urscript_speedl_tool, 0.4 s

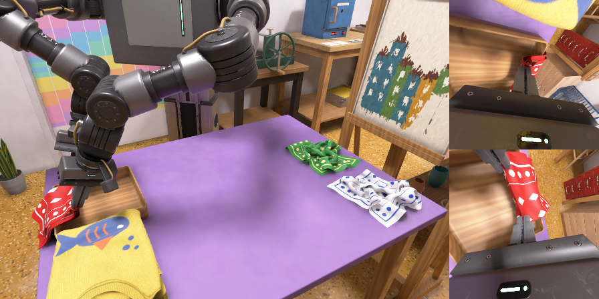R -401 453 596, -23 86 -45, -86 -40 -33, 2. L -348 451 504, -47 88 -4, -74 -42 -52, 2. Base. Camera 1335, 0 52 85, 100 0 0

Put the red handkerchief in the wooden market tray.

speedl(in_tool([-0.011, -0.086, 0.000, 0.17, -0.03, -0.02]), a=5) # right
rq_move(251) # right
speedl(in_tool([0.008, -0.086, 0.001, 0.17, -0.03, -0.01]), a=5) # left
rq_move(253) # left
set_base([0.000, 0.000, 0.000])
